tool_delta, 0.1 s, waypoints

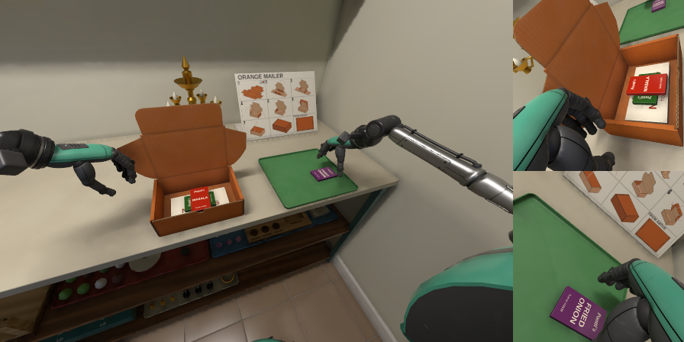R 285 397 513, 0 100 -1, -36 1 93, 96, tips 15 -12 123, 21 102 126, 4 106 126, -12 106 121, -28 102 103. L -315 326 307, 15 99 4, -54 11 -83, 31, tips 15 -24 124, 21 -70 125, 4 -70 125, -12 -71 122, -28 -73 109. Base. Head -19 33. Camera 1287, 3 65 76, 100 -5 0

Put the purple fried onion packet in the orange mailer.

R493501507500499500500t500500500i500504498m499499500r500500500l500502499 L500499500500500500499t500501500i500500500m500500500r500500500l500499500 B500499500 E504500
